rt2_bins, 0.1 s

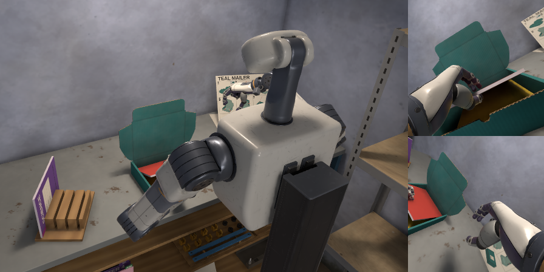R 613 -315 1155, 23 13 -96, 84 48 27, 47, tips 15 16 125, 24 77 125, 7 78 126, -10 40 66, -21 39 59. L 587 -24 938, 67 -21 -71, -73 0 -68, 14, tips 15 -31 124, 23 -59 126, 5 -59 124, -10 -43 57, -22 -41 51. Base. Camera -527 625 1923, 69 -49 -54, -53 -84 8

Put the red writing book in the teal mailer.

0 128 128 128 128 128 128 128 128 128 128 128 128 128 128 128 128 128 128 128 128 128 128 128 128 124 127 141 128 105 128 134 128 128 128 128 129 127 128 128 129 128 128 127 130 128 128 128
